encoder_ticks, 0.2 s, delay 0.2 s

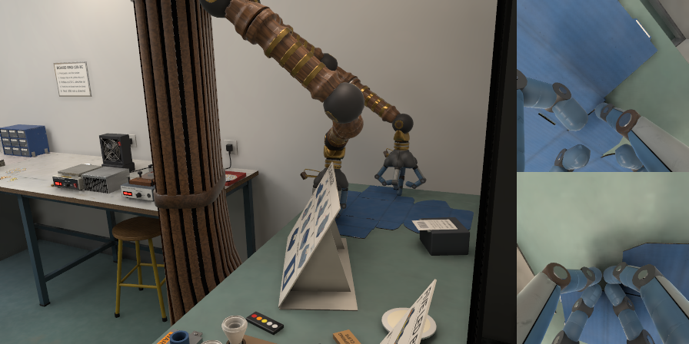R joints 18 50 -121 92 53 -85 70, 375 -16 22, -12 -28 -95, 91 35 -22, 11, tips 0 -16 179, 15 -1 179, 3 15 179, -16 0 179. L joints 41 60 -114 65 74 -57 -79, 681 269 18, -3 -8 -100, 39 92 -9, 15, tips 0 0 178, 34 0 132, 0 -35 132, -34 0 132. Torso joints 596. Base. Camera 308 -1533 629, -11 96 -27, 99 10 -5
2257,2618,673,3097,2653,1086,2845,11,0,-16,179,15,-1,179,3,15,179,-16,0,179,2519,2726,754,2787,2890,1400,1145,15,0,0,178,34,0,132,0,-35,132,-34,0,132,596,0,0,2048

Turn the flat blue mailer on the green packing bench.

2253,2632,659,3097,2648,1094,2798,19,0,-16,178,22,4,182,2,23,182,-15,0,179,2576,2725,734,2847,2856,1400,1222,14,0,0,178,34,0,133,0,-35,133,-34,0,133,596,0,0,2048
